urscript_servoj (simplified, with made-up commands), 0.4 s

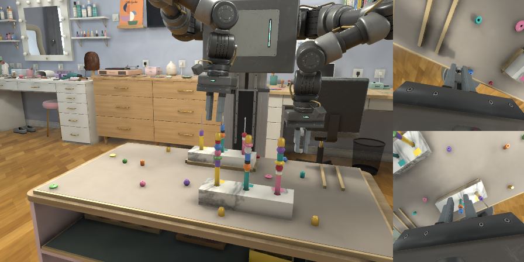R joints 107 7 -117 115 -66 0 38, 459 -91 174, 12 -6 -99, -40 -91 1, 24. L joints 90 23 -120 123 -64 -16 12, 386 180 67, 0 0 -100, 9 -100 0, 14. Torso joints 684. Base. Camera 1315 2 355, -95 -16 -25, -17 99 0
right: servoj([1.8664, 0.1275, -2.0404, 2.0005, -1.1539, -0.0083, 0.6693])
right: rq_move(200)
left: servoj([1.5764, 0.4035, -2.0944, 2.1555, -1.1247, -0.2756, 0.2035])
left: rq_move(221)
set_torso([0.684])
set_base([0.000, 0.000, 0.0000])

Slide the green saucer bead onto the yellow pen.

right: servoj([1.8520, 0.2727, -2.1420, 1.7512, -1.0984, 0.0227, 0.3297])
right: rq_move(182)
left: servoj([1.6886, 0.2751, -2.0026, 2.1711, -1.1794, -0.1232, 0.3604])
left: rq_move(229)
set_base([0.000, 0.000, -0.0002])
